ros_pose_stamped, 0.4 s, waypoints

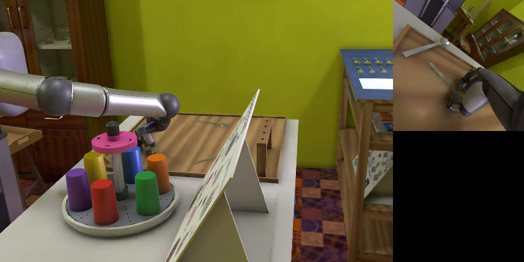R 450 77 807, -6 4 -100, -81 58 7, 10, tips 14 23 90, 15 55 92, 5 36 62, -8 34 55. Base. Camera 897 -1037 1336, -23 90 -37, 97 23 -4
pose: {position: {x: 0.4496, y: 0.0767, z: 0.8066}, orientation: {x: 0.454, y: -0.890, z: -0.033, w: 0.015}}
gripper: {position: 0.0101}
thumb: {thumb_x: 0.0142, thumb_y: 0.0232, thumb_z: 0.0904}
index: {index_x: 0.0148, index_y: 0.0554, index_z: 0.0915}
middle: {middle_x: 0.0052, middle_y: 0.0365, middle_z: 0.0625}
ring: {ring_x: -0.0085, ring_y: 0.0338, ring_z: 0.0554}
base: {forward: 0.0000, left: 0.0000, turn_left: 0.000}

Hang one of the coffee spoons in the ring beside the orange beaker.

pose: {position: {x: 0.4500, y: 0.0772, z: 0.8041}, orientation: {x: 0.454, y: -0.890, z: -0.032, w: 0.016}}
gripper: {position: 0.0108}
thumb: {thumb_x: 0.0138, thumb_y: 0.0224, thumb_z: 0.0899}
index: {index_x: 0.0147, index_y: 0.0546, index_z: 0.0912}
middle: {middle_x: 0.0052, middle_y: 0.0365, middle_z: 0.0626}
ring: {ring_x: -0.0087, ring_y: 0.0338, ring_z: 0.0546}
base: {forward: -0.0001, left: 0.0001, turn_left: 0.000}
